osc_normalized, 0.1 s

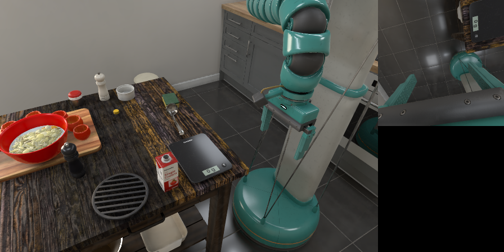R 552 313 277, 0 0 -100, 0 -100 0, 110. Camera 978 631 702, -36 -69 -62, -89 46 0

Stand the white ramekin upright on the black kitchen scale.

[0.003, 0.000, 0.002, 0.001, -0.002, -0.001, -1.00]
